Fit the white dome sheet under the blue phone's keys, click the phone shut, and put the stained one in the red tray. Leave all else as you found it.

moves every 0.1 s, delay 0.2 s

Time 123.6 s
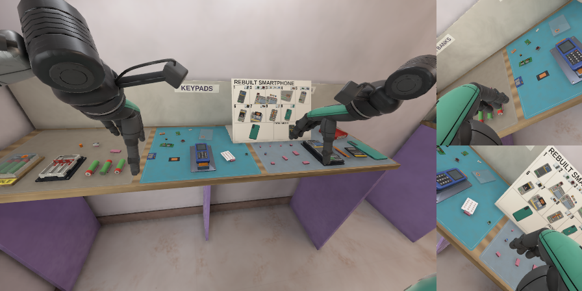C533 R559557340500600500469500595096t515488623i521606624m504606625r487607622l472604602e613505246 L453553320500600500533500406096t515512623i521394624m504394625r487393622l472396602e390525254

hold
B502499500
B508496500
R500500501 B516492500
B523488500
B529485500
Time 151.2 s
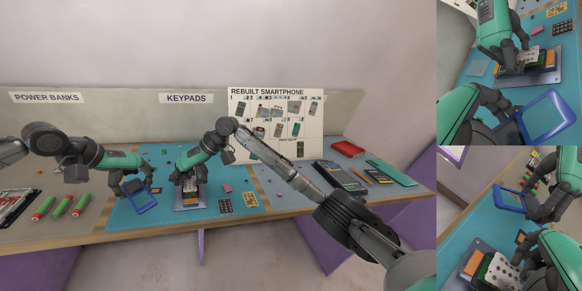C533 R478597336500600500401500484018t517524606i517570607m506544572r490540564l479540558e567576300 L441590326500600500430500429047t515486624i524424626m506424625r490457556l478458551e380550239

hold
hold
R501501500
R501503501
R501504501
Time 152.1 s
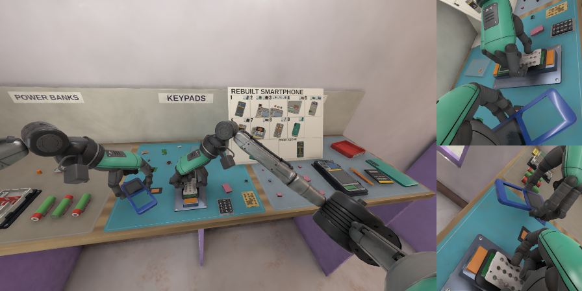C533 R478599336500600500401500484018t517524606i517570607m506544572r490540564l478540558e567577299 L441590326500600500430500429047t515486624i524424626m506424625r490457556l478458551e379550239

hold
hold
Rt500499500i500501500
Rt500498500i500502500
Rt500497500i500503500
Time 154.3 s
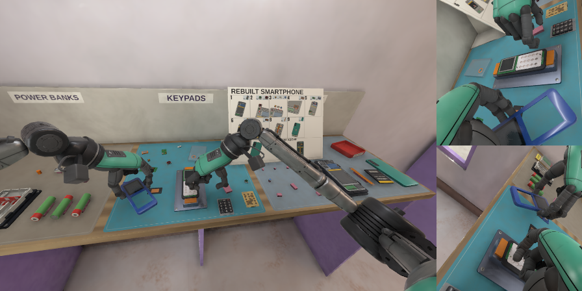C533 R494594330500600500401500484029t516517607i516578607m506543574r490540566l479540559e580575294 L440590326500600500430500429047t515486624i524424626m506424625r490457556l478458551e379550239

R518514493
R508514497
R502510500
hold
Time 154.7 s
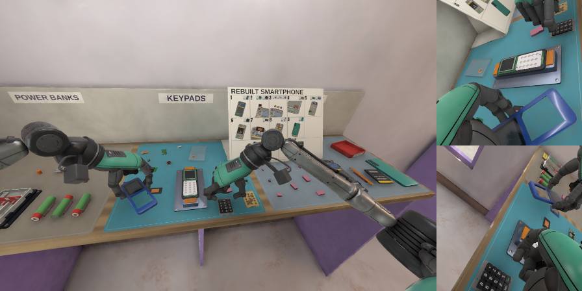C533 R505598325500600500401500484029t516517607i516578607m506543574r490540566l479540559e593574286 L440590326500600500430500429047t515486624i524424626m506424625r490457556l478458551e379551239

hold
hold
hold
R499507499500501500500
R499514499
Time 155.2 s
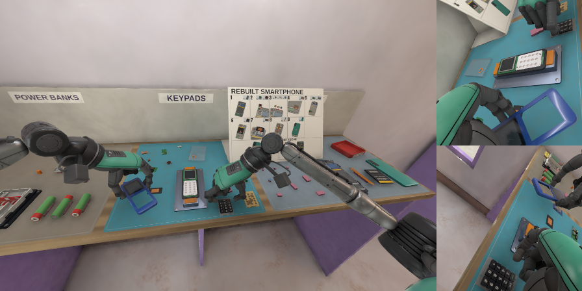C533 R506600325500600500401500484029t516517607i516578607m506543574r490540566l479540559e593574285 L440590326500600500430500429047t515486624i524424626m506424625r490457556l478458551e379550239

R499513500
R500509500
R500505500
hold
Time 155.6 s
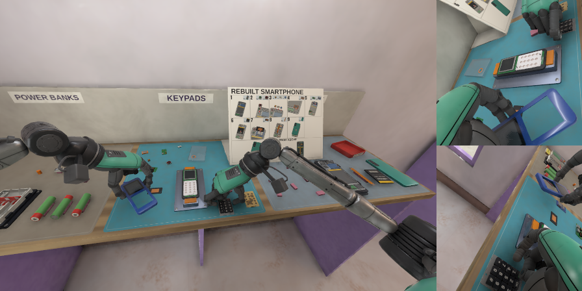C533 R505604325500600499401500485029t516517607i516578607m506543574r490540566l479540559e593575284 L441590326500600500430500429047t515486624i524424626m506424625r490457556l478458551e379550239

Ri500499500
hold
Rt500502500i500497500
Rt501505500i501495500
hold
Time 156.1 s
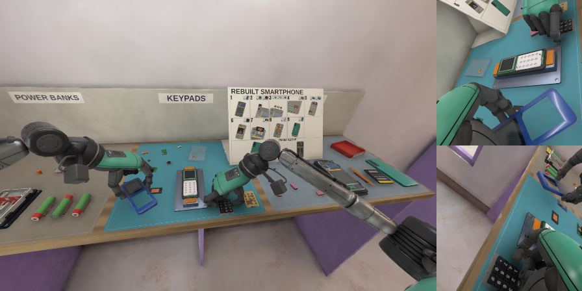C533 R505605325500600500401500485029t516517607i516577607m506543574r490540566l479540559e593575284 L440590326500600500430500429047t515486624i524424626m506424625r490457556l478458551e379551239

Rt501505500i501495501
hold
Rt500498500i500499500
Rt500501499i500497499m500500499r500500499l500500499
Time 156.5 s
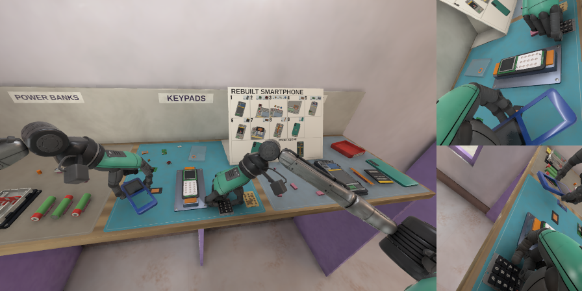C533 R505605325500600500401500485023t517520607i517573608m506543574r490540566l479540559e593575284 L441590326500600500430500429047t515486624i524424626m506424625r490457556l478458551e380551239

Rt500503499i500496499m500500497r500500497l500500497
hold
R501499500t500505499i501495499m500500497r500500497l501500497
R501495500m500500497r500500497
R500487500i501494499m500500497l501501498
R498479500m500500497r500500497l500500498
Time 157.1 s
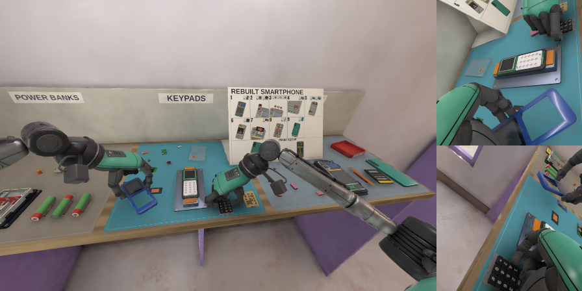C533 R505605325500600500401500485023t516520607i517572608m506544571r490540563l479540556e593575284 L441590326500600500430500429047t515486624i524424626m506424625r490457556l478458551e379551239

R488475504
R476476509m500500497r500501497l500500498
R464486514
R456495517m500500497r500501498l500501498
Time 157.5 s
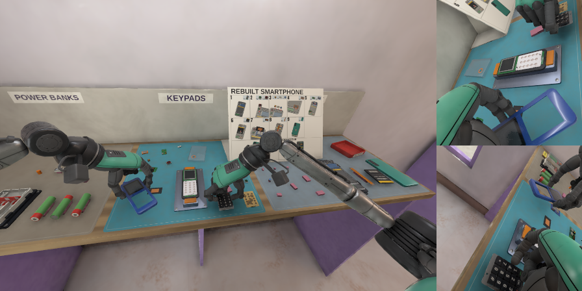C533 R503597326500600500401500485023t516520607i517572608m506544567r490540560l479540554e591574287 L440590326500600500430500429047t515486624i524424626m506424625r490457556l478458551e379550240

R456499517
R461501515
R473504510m500501499r500501499l500501499
R485507506
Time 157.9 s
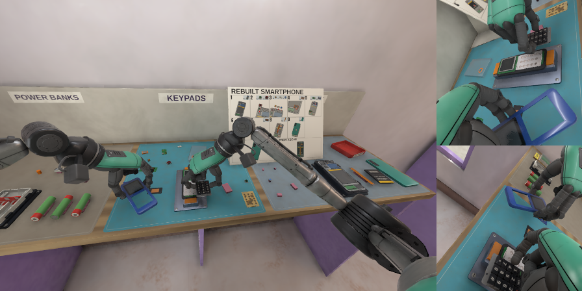C533 R486594333500600499401500485023t516520607i517572608m506544564r490541557l478541552e574576297 L441590326500600500430500429047t515486624i524424626m506424625r490457556l478458551e380550239

R495506503
R499502500r499502499
hold
hold
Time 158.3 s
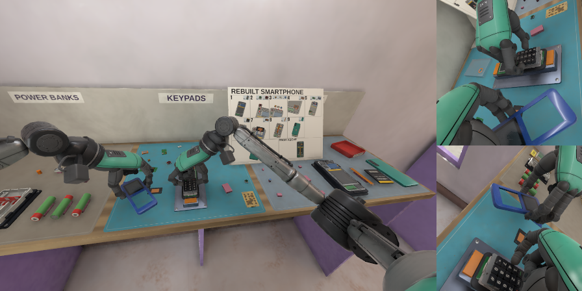C533 R478596336500600499401500485023t516520607i517572608m506545563r490542556l478542551e566576300 L441590326500600500430500429047t515486624i524424626m506424625r490457556l478458551e380550239

R501502500500501500500
R501505501500503500500
R501505501
R500504500
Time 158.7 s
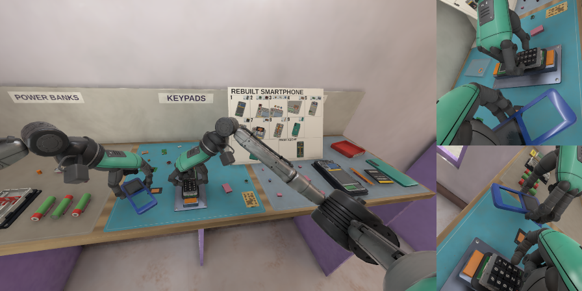C533 R478596336500600500401500485023t516520607i517572608m506545563r489543556l478542551e566577299 L441590326500600500430500429047t515486624i524424626m506424625r490457556l478458551e380550239

hold
hold
hold
Rt500502500i500497499
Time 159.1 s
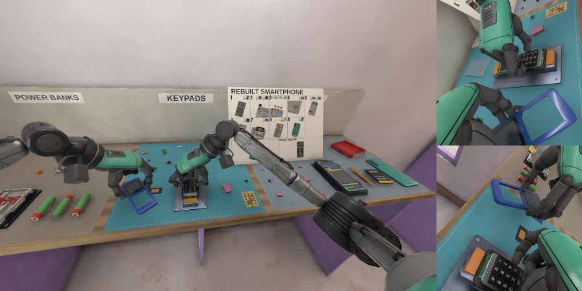C533 R478598336500600500401500487023t517520607i517572608m506545563r489543556l478542551e567577299 L441590326500600500430500429047t515486624i524424626m506424625r490457556l478458551e379550239

Rt501500500i500499500
Rt500499500i500501500
Rt500498500i500502500
Rt499497500i500503500
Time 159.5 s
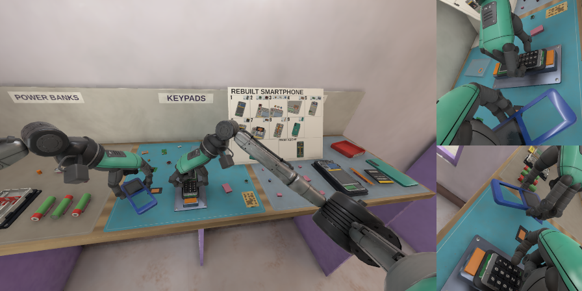C533 R478598336500600500401500487023t517520607i517572608m506545563r489543556l478542551e567577299 L441590326500600500430500429047t515486624i524424626m506424625r490457556l478458551e379550239

Rt499496500i499506499m500499505r500498504l501498504
Rm500498507r500499503l500499503
Rm500499508r500498506l501498506
Rm500500506l500499503
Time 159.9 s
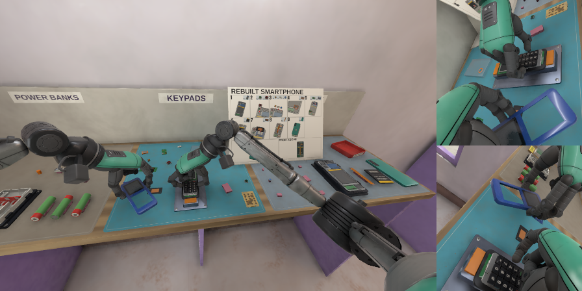C533 R478598336500600500401500487029t516516607i516577608m506544566r490542558l478541553e567577299 L441590326500600500430500429047t515486624i524424626m506424625r490457556l478458551e379550239

Rm500501504r500500504l500500503
Rr500500502l501500502
Rm500500501r500500502l501500502
R500498500m500500501r500500502
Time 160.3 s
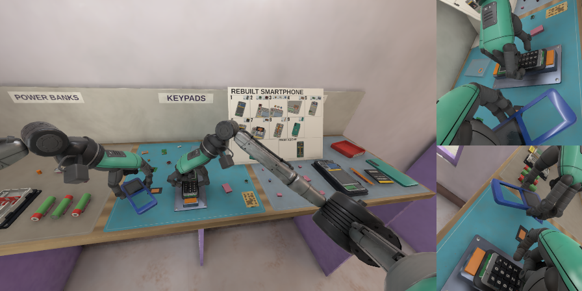C533 R478598336500600500401500487031t516515607i516579607m506543573r490541563l478540557e567577299 L441590326500600500430500429047t515486624i524424626m506424625r490457556l478458551e379550239

R500494499r500500502l500500501
R503488500 L506500503500503500500
R507483501r500499501 L515499508500508500500
R517485504 L524499513501512500500
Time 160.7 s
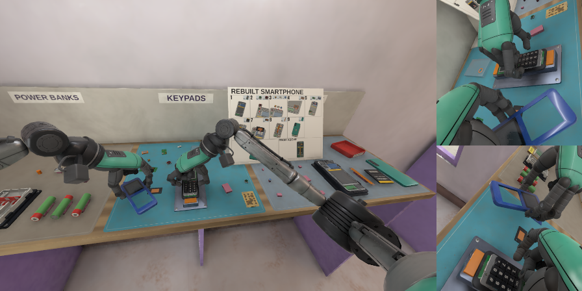C533 R478597336500600500401500487031t516515607i516579607m506544574r490541565l478539559e567577299 L441590326500600500429500429047t515486624i524424626m506424625r490457556l478458551e380550239

R531491506500499500500 L529500517501515500500
R540497508 L532500518500516500500t500480497i498510498
R544499509500499500500 L532499519500517500500e528498532
R544500509500499500500 L532499518501517500500
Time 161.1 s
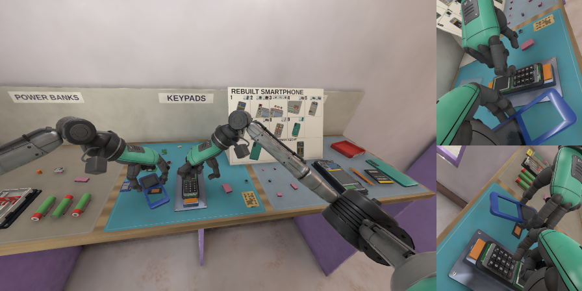C533 R488591338500600500401500487031t516515607i516579607m506544574r490540566l478539559e572575299 L451590333500600500417500444047t515486624i524424626m506424625r490457556l478458551e386552249

R543500508 L532499518501516500500
R538500507500499499500 L531499518500516500500
R531499506 L530499518500516500500
R520500504 L525503515501512500500
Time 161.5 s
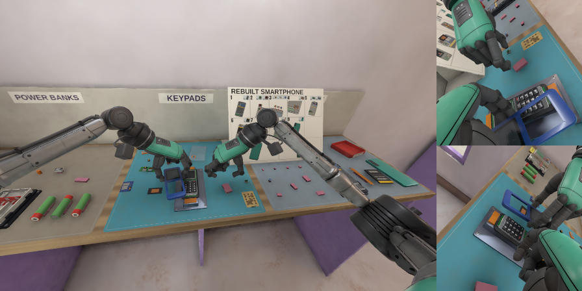C533 R507591342500600500401500486031t516515607i516579607m506544574r490540566l478539559e584572294 L465590341500600500406500467047t514486624i523424625m506424625r490457556l478458551e399552262

R508500502500499500500 L516507509501507500500
L508507504
R499499499 L502504501
hold
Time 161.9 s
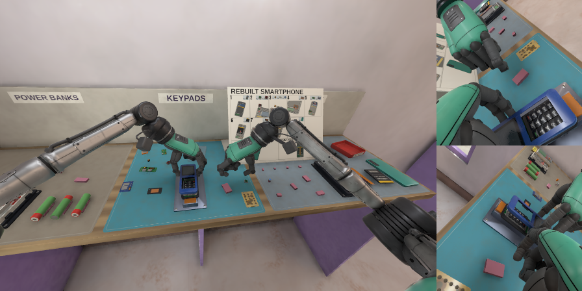C533 R514591343500600500401500484031t516515607i516579607m506544574r490540566l478539559e588571291 L475592346500600500402500482047t514486624i523424625m506424625r490457556l478458551e413551271

hold
hold
L501503500502499501500
L501507499503499502500
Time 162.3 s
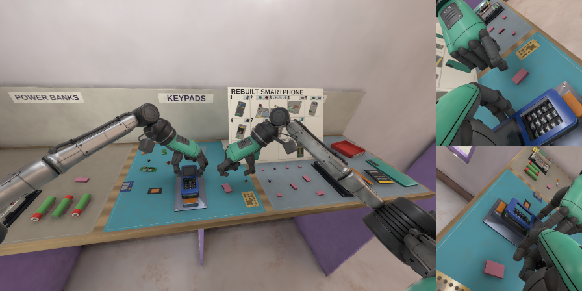C533 R514591343500600500401500484031t516515607i516579607m506544574r490540566l478539559e588571291 L475593346500600500402500482047t514486624i523424625m506424625r490457556l478458551e414552271

L500507499
L501504500
L500502500
L500501500
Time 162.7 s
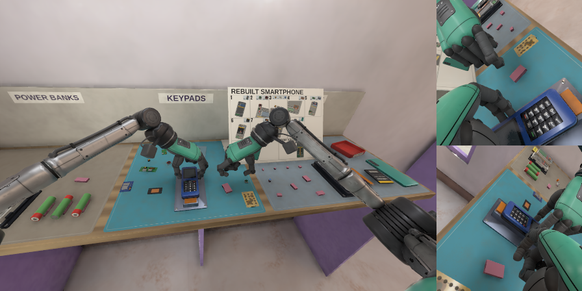C533 R514591343500600500401500484031t516515607i516579607m506544574r490540566l478539559e588571291 L475595346498600503402499481047t514486624i523424625m506424625r490457556l478458551e414553270

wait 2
Lt502485498i500507499m500507498
Lt501495500i500502500m500503500
Lt500501500i500499500m500499500
Lt500501500m500499500
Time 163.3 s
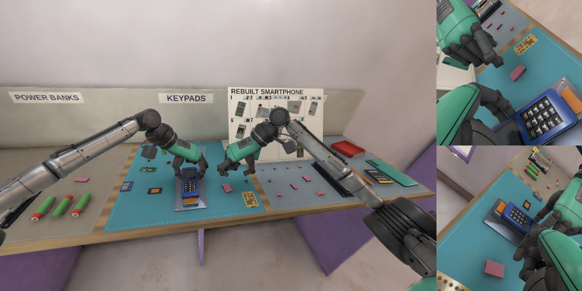C533 R514591343500600500401500484031t516515607i516579607m506544574r490540566l478539559e588571291 L475596346498600503402499481047t514486624i523424625m506424625r490457556l478458551e414553270

Lt500501500i500498500m500498500
Lt500502500i500498500m500498500
Lt500505500i500494500m500494500r500501501l500501501
Lt500503500r500501502
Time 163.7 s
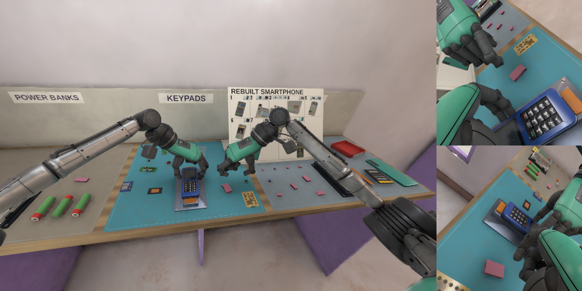C533 R514591343500600500401500484031t516515607i516579607m506544574r490540566l478539559e588571291 L475596346498600503402499481052t515488625i523422626m506421626r490457556l478458551e414553270

Lt500501500r500502506l500501504
Lr500501504l501502505
L500499499r500503504l501501505
L500494499r500502503
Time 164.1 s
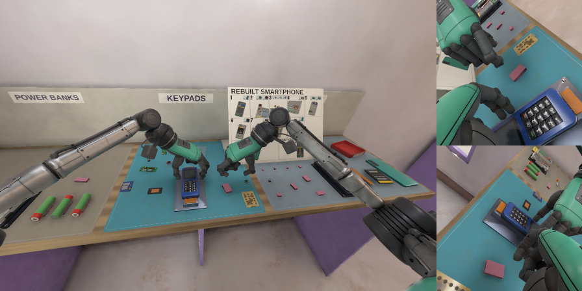C533 R514591343500600500401500484031t516515607i516579607m506544574r490540566l478539559e588571291 L475596346498600503402499481060t514491625i523416626m506416626r490459560l478460553e414553270

L500489499499500499500r500501503l500500503
L501488493498501499500
L502491487498501499500r500500502e491496497
L501495490r500499502l501500501
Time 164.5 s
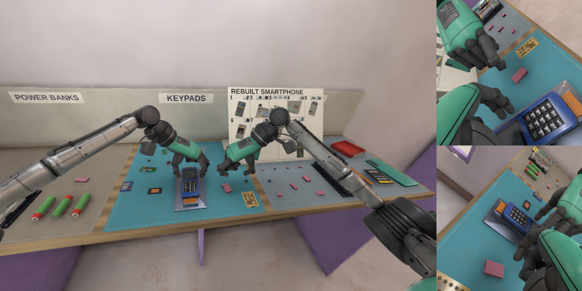C533 R514591343500600500401500484031t516515607i516579607m506544574r490540566l478539559e588571291 L475593346499600502402500481060t514491625i523416626m506416626r490461564l478461558e414552270

hold
L500500499
hold
Lt501498500i500502500m500503500
Lt501492500i500508500m500509500
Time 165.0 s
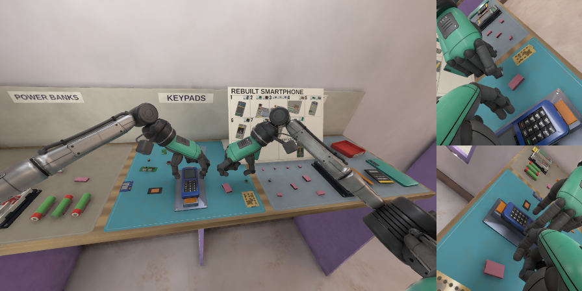C533 R514591343500600500401500484031t516515607i516579607m506544574r490540566l478539559e588571291 L476591342500600500402500482060t514491625i523416626m506416626r490460566l479461560e411551269

Lt500489500i500512500m500512500
Lt500489500i500512500m500511500
Lt500495500i500506500
Lt500497500i500503500
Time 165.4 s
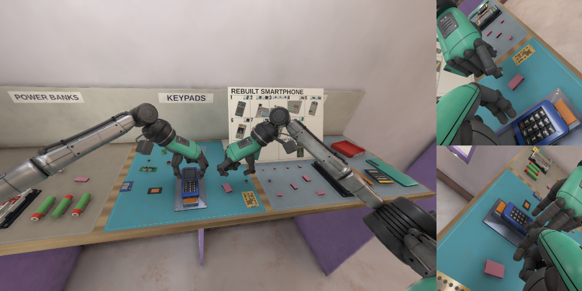C533 R514591343500600500401500484031t516515607i516579607m506544574r490540566l478539559e588571291 L476591342500600500402500482041t515482625i523426626m506426626r490460566l479461560e411551269

Lt500500499
Lt500492498i500505499m500504498r500500499l500500499
L500500500t500498500i501500500m500500499r499500500l500501500
L500503500t500495499i500502499m500502499l500500499
L500506500t500501501i500498500m500498501r500500501l500500501
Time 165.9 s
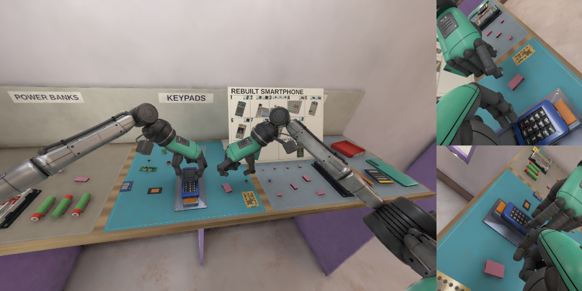C533 R514591343500600500401500484031t516515607i516579607m506544574r490540566l478539559e588571291 L476591342500600500402500482027t515475623i523433625m506432625r490460565l479461559e411551269

L500505500
L500502500t500502501
L499505499
L499508500t500503500
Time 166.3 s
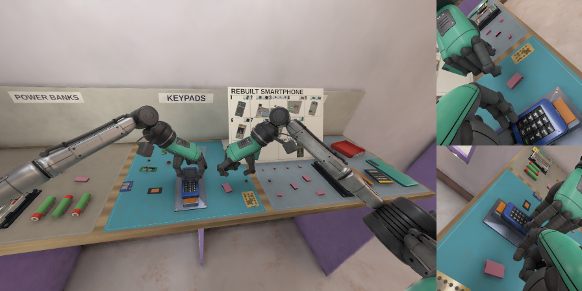C533 R514591343500600500401500484031t516515607i516579607m506544574r490540566l478539559e588571292 L476592343500600500402500482027t515474624i523432625m506431625r490460566l479461560e411552269

L499510500
L499512500t500503501i500499501
Lt500503501
L499510500i501498501
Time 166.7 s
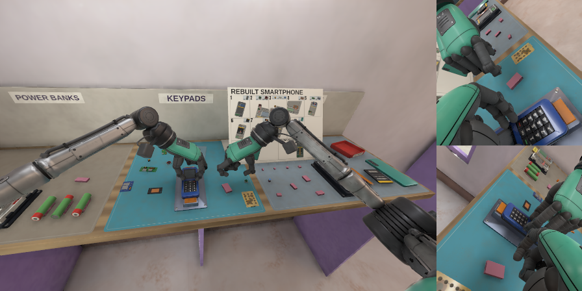C533 R514591344500600500401500484031t516515607i516579607m506544574r490540566l478539559e588571292 L476593343500600501402501482028t515475624i523432625m506432625r490460566l479461560e411552270

L499502500
L499495500t500504501i501497501
L499493500
Lt500500501i500499500
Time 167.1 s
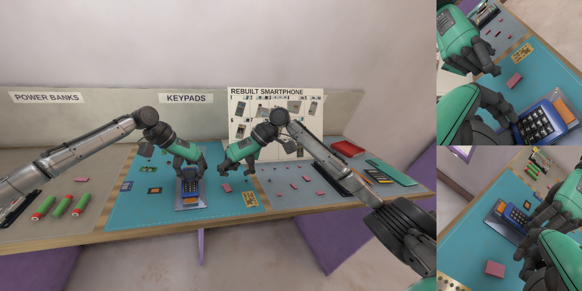C533 R514591343500600500401500484031t516515607i516579607m506544574r490540566l478539559e588571291 L476593342500600500402500482030t515476624i524431626m506431625r490460566l479461560e411552269

Lt500498500i499501499
hold
Rt500501500i500499500 L499498500t500500499i500499500m500498500
R502501498499500500500 L497489498500497500500t500507499i500493500m500493500
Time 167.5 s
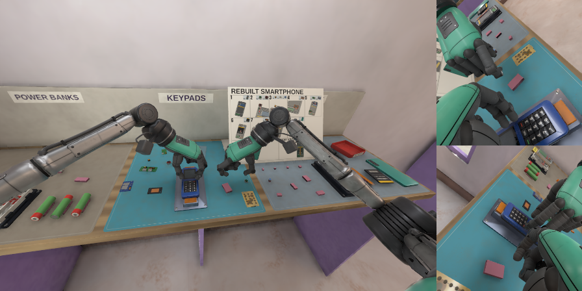C533 R514591343500600500401500484031t516515607i516579607m506544574r490540566l478539559e588571292 L476591342500600500402500482031t515477625i524430625m506431625r490460566l479461560e411552270

R505503495 L494479494500493500500t500512500i500488500m500488500
R507504493499500499500e510496494 L483479483500490500500t500513500i500488500m500488500e472491485
R508504491498500499500e510496494 L471484474500488500500i500492500m500492500e460494475
R508504490 L465487469499487500500e457497468
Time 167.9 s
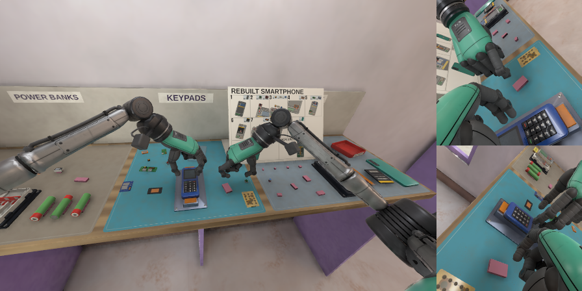C533 R515592342500600499401500484030t516516607i516578607m506544574r490540566l478539559e589571290 L474585340500600500403500475048t515485624i524421625m506421626r490460566l479461560e408550268

R510506490498500500500 L464489467499487500500e460498464
R512506489497500500500 L464489467499486500500e463496460
R512506489497500499500 L464489467499486500500e467494459
R511507489 L463489467499487500500e470494457
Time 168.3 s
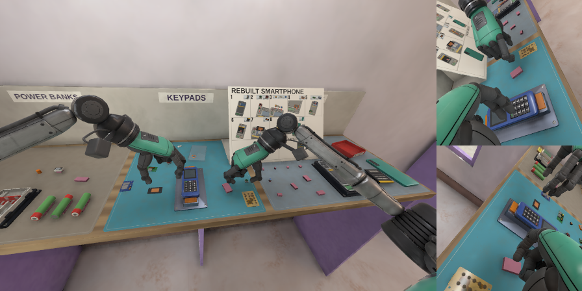C533 R520594338501600496401500484030t516516607i516578607m506544574r490540566l478539559e594570287 L459579327500600501410500457060t515491624i524416625m506416625r490460566l479461560e390548255

R509508490498500499500 L463490468499487500500e474494455
R507507493 L465490470499487500500e478493454
R505507495498500500500 L467490472499488500500
R503507497 L474492476499490500500
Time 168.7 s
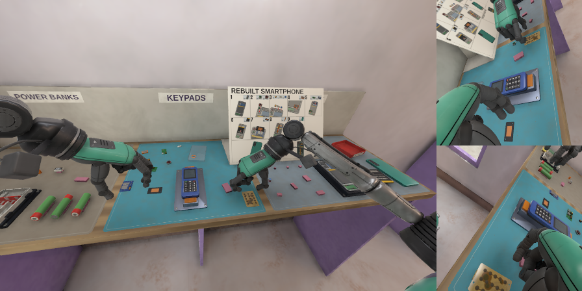C533 R524598333502600493401501484030t516516607i516578607m506544574r490540566l478539559e599568283 L443575313500600501421500439060t515491624i524416625m506416625r490460566l479461560e377545236

R501507499 L481494483500493500500
L490497492500496500500
L497499498499499500500
hold
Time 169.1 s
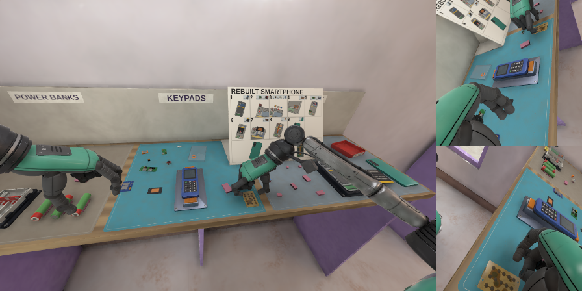C533 R525601332502600492401500484030t516516607i516578607m506544574r490540566l478539559e600568281 L432572304500600501430501429060t515491624i524416625m506416625r490460566l479461560e371543220

hold
R501507500
R501513501500499500500
R501513501
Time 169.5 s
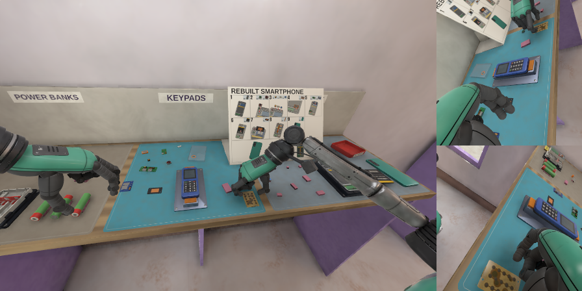C533 R525601332502600492401501484030t516516607i516578607m506544574r490540566l478539559e600568281 L432572304500600500430500429060t515491624i524416625m506416625r490460566l479461560e371543219

R500509500
hold
R500504499t500499500
hold
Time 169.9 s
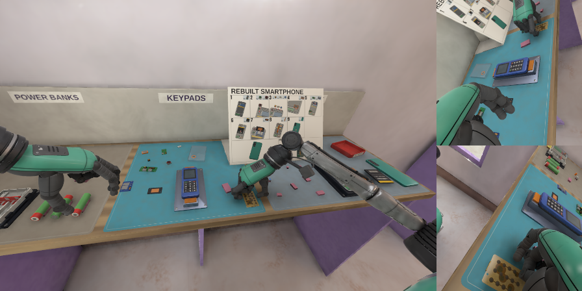C533 R525605333502600492401501484029t516517607i516578607m506544574r490540566l478539559e600570281 L432572304500600500430500429060t515491624i524416625m506416625r490460566l479461560e371543219

hold
Rt501502500i500497500
Rt501505500i500495501
hold
Rt501505500i501495500
hold
